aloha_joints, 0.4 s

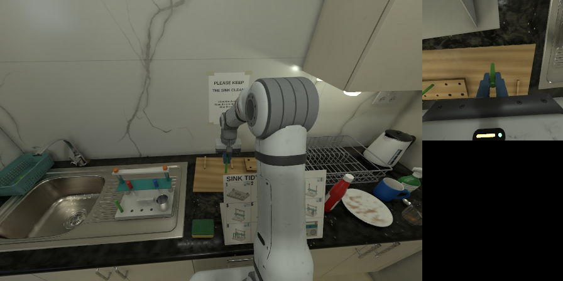R joints -3 23 106 -1 50 6, 566 22 1083, 1 -1 -100, 5 100 -1, 11. Torso joints 589. Base. Camera 10 143 1634, 79 -6 -61, -8 -100 0
[-0.047, 0.407, 1.848, -0.011, 0.875, 0.105, 0.10, 0.589, 0.000, 0.000, 0.000]

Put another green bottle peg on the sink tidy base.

[-0.243, 0.370, 1.903, 0.000, 0.865, 0.285, 0.00, 0.589, 0.000, 0.000, 0.000]
